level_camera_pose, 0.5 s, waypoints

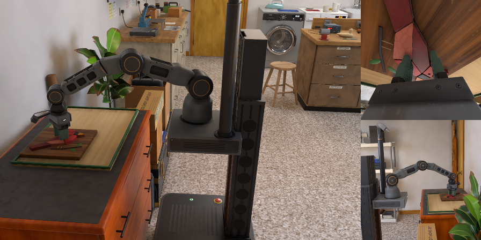R -509 702 1387, -1 100 -1, -65 0 76, 40. Base. Camera 755, 1 41 91, 100 -1 0
R373675597499600499435500576040 B500500500

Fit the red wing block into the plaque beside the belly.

R372666597497600499435499576080
